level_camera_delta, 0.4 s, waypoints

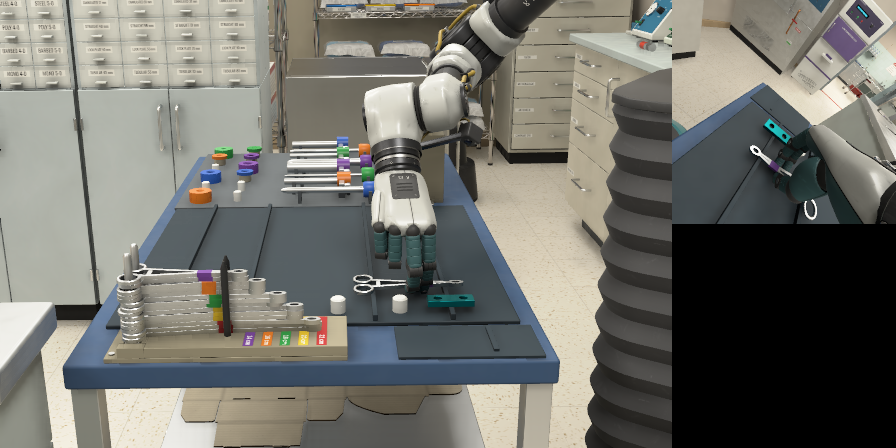R 96 403 1015, 0 100 0, 8 0 -100, 6, tips 16 37 124, 23 57 125, 7 57 125, -10 40 63, -21 39 56. Base. Camera 426, 0 31 95, 100 1 0

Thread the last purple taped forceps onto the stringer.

R482469501500500500494t502515495i499493498m499492496r500500496l500501497 B500500500
